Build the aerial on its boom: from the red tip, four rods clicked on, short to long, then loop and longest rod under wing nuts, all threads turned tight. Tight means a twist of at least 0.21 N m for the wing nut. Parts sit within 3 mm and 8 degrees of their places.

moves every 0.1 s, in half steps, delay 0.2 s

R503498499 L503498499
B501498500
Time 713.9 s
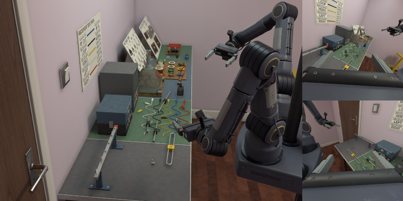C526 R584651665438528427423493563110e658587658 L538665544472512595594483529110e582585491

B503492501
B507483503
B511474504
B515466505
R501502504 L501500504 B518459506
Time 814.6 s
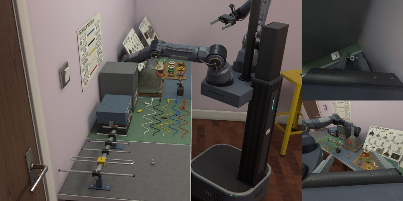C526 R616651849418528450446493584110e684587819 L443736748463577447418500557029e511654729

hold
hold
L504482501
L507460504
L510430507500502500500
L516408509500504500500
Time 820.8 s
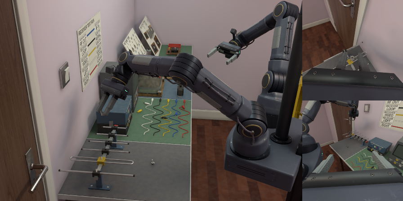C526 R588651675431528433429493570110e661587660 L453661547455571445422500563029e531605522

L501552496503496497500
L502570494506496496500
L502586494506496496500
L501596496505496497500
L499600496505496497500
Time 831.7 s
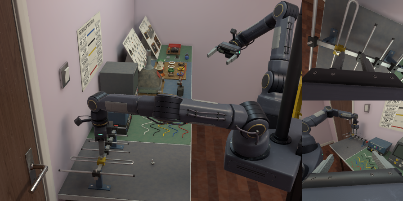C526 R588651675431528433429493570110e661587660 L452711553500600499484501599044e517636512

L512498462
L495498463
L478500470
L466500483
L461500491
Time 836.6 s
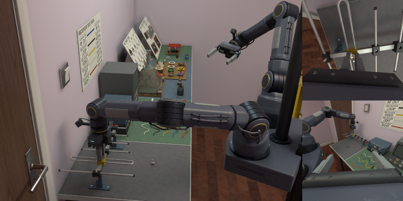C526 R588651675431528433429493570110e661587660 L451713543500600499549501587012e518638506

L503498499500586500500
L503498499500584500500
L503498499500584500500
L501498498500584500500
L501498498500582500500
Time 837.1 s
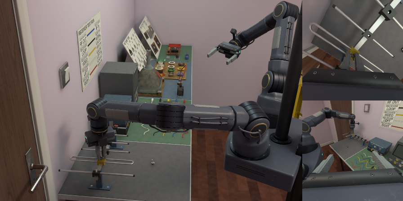C526 R588651675431528433429493570110e661587660 L451713543499600500595501530012e518640504

L501498498500564500500
L503498499500490500500
hold
hold
hold
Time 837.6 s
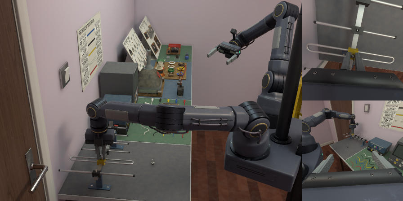C526 R588651675431528433429493570110e661587660 L451713543500600500600500506012e518641504

hold
L502498501500500500520
hold
hold
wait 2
L502484501499496502500
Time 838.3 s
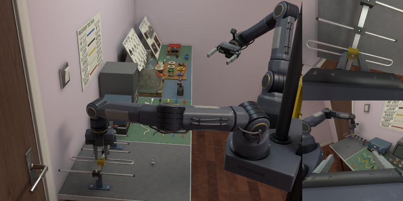C526 R588651675431528433429493570110e661587660 L451713543500600500600500506032e518641504

L502466501501492504500
L506448506501484511500
L515444513501476517500
L521452519503470522500
L526468525505470523500
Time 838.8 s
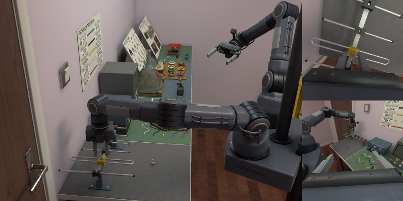C526 R587651675431528433429493570110e661587660 L451705544495600500599505514032e521634502

L529484526505470523500
L531494527505470523500
L534500526507468523500
L536502524507468523503
L537504522507468523500
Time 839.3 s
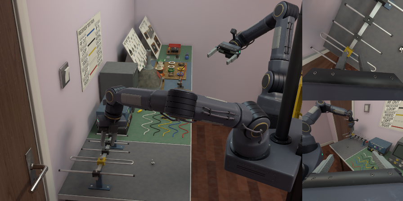C526 R588651675431528433429493570110e661587660 L457700550476597500590522538032e527624498

L537506522509468524506
L538508519510468522500e512476508
L537508516510468520508e508482509
L537508514512466521500e505486512
L538508512512468521503e502488513
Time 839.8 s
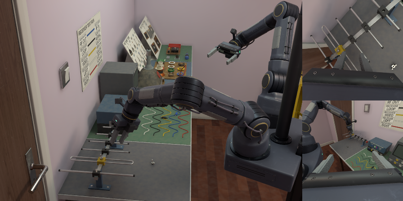C526 R588651675431528433429493570110e661587660 L466701556457590497570535562038e531615499

L541508511515468519500e498494514
L542508512515468518503e492500512
L545512510517466518500
L544514512517468518500
L548516513520468517500
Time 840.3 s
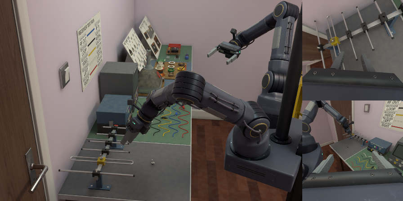C526 R588650675431528433429493570110e661587660 L477704560443582492540536585047e531613503

L552518515520468515504
L556524516521468513500
L557528518522468511500
L560536522524470510500
L560542522524470510500
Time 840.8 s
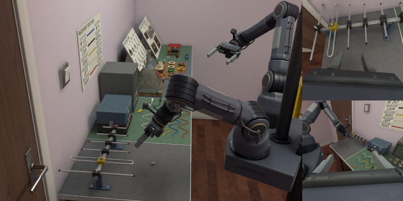C526 R588651675431528433429493570110e661587660 L490709564434575489509523597051e524620508

L558556521522470509500e454584544
L549562518520474509500
L534558511517480507500
L520544504511488506500
L508526501
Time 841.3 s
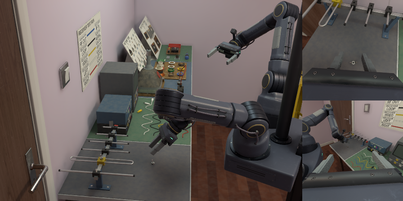C526 R588651675431528433429493570110e661587660 L504723569432572486484503599051e515640519

hold
hold
hold
hold
L500500500500498500500
L501500498
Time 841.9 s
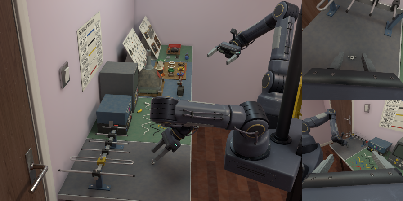C526 R588651675431528433429493570110e661587660 L505727569431571486480500598051e514643521

hold
hold
hold
L495512496500498500500
L491526495500496500492
L489534494500494500500
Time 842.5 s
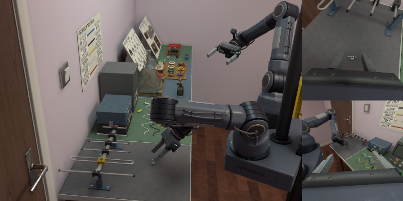C526 R588651675431528433429493570110e661587660 L505728569431571485479500598051e513644521

L490532497
L496526499500496500500
L499516497
L500506500
hold
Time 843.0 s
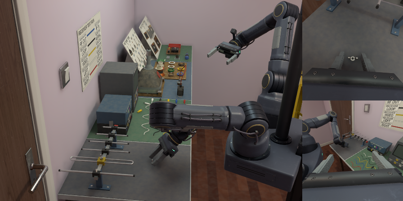C526 R588651675431528433429493570110e661587660 L503735569432571482475500597043e512650522

hold
L503498499502500501460
L503500499502500501460
L501500498500500500470
hold
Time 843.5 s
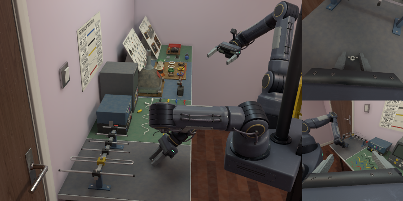C526 R588651675431528433429493570110e661587660 L503736569432571483475500597030e512650522

hold
hold
L499484497
L497462495500498500500
L491432489499492502500
L483412480499486502500
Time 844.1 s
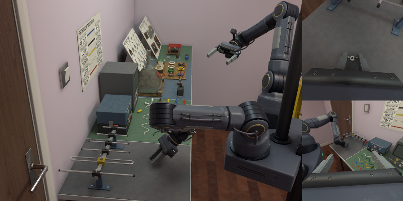C526 R588651675431528433429493570110e661587660 L502733568432571482475500597029e513647521

L467406466499480502500e524426457
L451410450500474500500e532428445
L434426437500470500500e533442443
L423440431499470502500
L418454427499470502500
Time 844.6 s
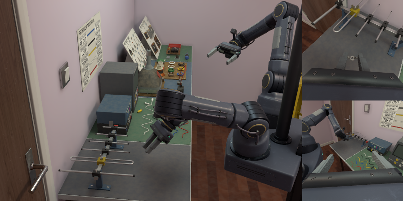C526 R588651675431528433429493570110e661587660 L492711559436571470457500590029e520630510

L414462428499470502500
L413466430499472502500
L411470429500472500500e509500480
L410472427500470500500e502510486
L411478429502468501500e493518496
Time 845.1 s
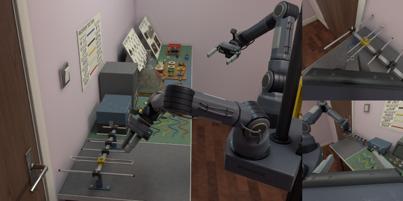C526 R588651675431528433429493570110e661587660 L470702541446570454435500576029e525624502

L420496434502472501500e486528504
L433518441500476500500
L453532456499486502500
L475530473499494502500
L494520487
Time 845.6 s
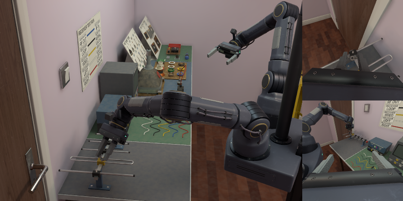C526 R588651675431528433429493570110e661587660 L452702526458571443420500560029e522629502

hold
hold
L502498501
hold
hold
L502498501
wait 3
L501498498
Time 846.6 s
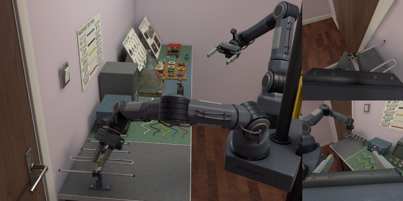C526 R588651675431528433429493570110e661587660 L450705524458570443419500559029e521633502

L498498493
L495498490
L495498490502498501500
L495500490
L497502491
L498504493
L499506497
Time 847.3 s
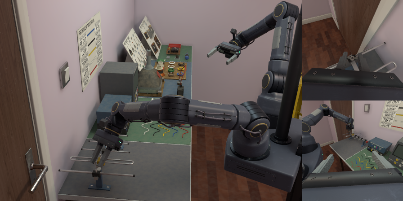C526 R588651675431528433429493570110e661587660 L448705521458571443419499558029e521633502

L501508498
L503508499
L503508499
L500508500
L500510500
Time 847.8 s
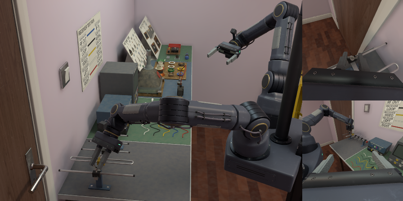C526 R588651675431528433429493570110e661587660 L448707521458571443419499558029e521634502

L502510501
L502510501
L502512501502502501500
L502498501500500500500
hold
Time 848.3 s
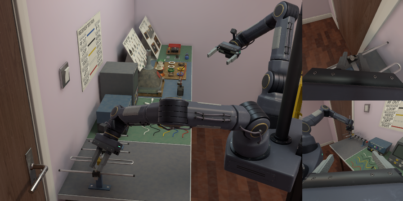C526 R588650675431528433429493570110e661587660 L448709521458570442419499558029e520635502

L502498501503500499500
hold
hold
hold
L502498501502518501500
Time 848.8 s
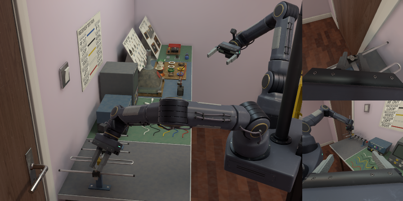C526 R588651675431528433429493570110e661587660 L448709521458571443419499558029e521635502

L501498503502534501500
L501498503500542500500
L501498503500538500500
L501498503500524500500
hold
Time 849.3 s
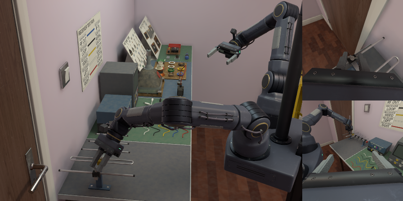C526 R588650675431528433429493570110e661587660 L447709521447571454434499575029e525631495

hold
L502498501500500500515
hold
hold
hold
hold
